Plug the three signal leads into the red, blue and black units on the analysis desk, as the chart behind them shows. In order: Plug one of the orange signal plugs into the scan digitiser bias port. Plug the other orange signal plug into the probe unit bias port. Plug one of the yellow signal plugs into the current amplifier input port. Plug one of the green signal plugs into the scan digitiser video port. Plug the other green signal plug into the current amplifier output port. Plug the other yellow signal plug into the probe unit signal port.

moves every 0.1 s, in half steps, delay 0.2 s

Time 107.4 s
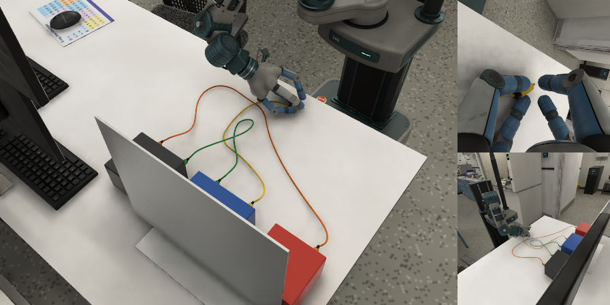C554 R534737470577561482526444421023t500480657i522500658m500522657r480500657e507648515

Ri495500500m500495500r498500501
Rt500498501
Ri495500500
Rt500500501i498500499m500498499r501500500
Rt500503498i493500496m500494496r507500497
Rt500507496i488500493m500489493r512500494
R500502498t500508496i488500493m500488493r514500493
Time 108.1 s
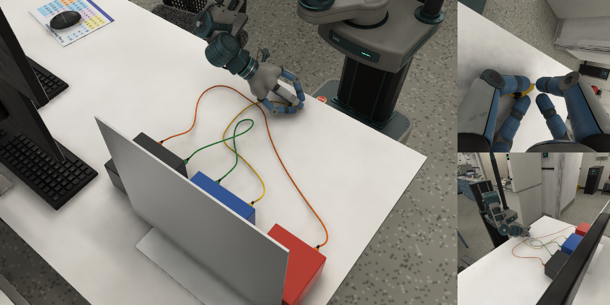C554 R534737470577562482526444421018t500480657i517500657m500517657r480500657e507648515

Rm500492496
R500500500t500505498i496500498m500496499r510500496
Rt500502500i501500501m500501501r505500498
Rt500501500i502500501m500502501r503500499
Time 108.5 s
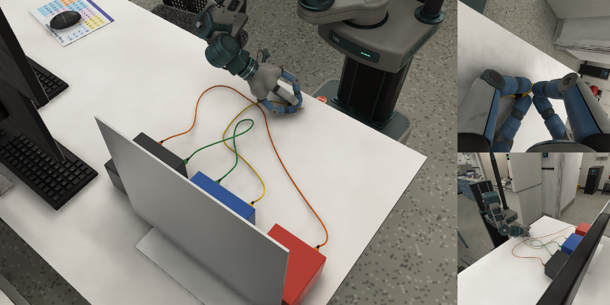C554 R534737469577562482526445421010t500482655i510500653m500511653r483500656e507648515

Rr504500498
R500502500t500503499i499500499m500499499r506500497
Rt500504498i496500498m500496498r508500496
Rt500505498i495500498m500495498r510500496
Rt500506497i494500497m500494497r511500495
R500500500t500507497i493500496m500493497r512500494
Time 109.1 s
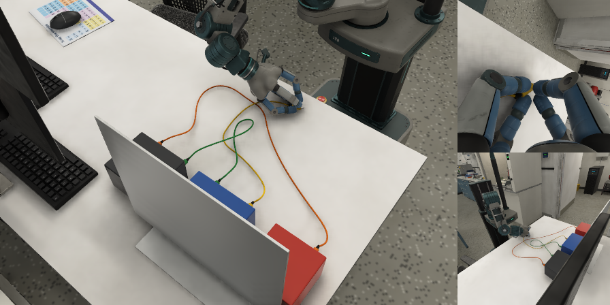C554 R534737470577562482526445421011t500482656i511500654m500511654r482500656e507648515

R500498500
R500494500t500505498i496500498m500496498r510500495
R500486500t500502499i501500500m500501500r505500497
R500480500t500501500i502500501m500503501r503500499
R500474500m500502501
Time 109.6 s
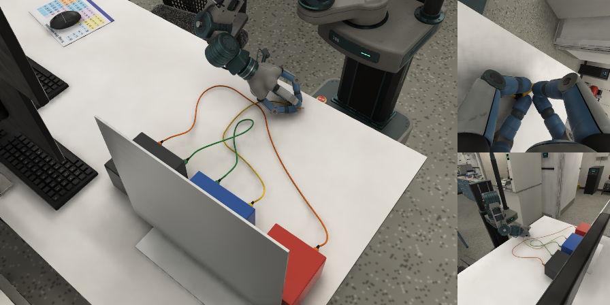C554 R534737470577562482526445421010t500482656i510500653m500511654r483500656e507648515

R500470500r504500498
R500480500t500503499m500499500r505500498
R500492500
hold
